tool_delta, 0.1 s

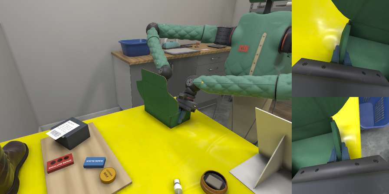R 37 483 898, -38 88 -28, -59 0 81, 9. L 167 489 715, -36 89 -27, -59 0 81, 9. Base. Camera 1267, -1 44 90, 100 1 0

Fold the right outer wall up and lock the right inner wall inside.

R490499517500500501498 L496501509500502500496
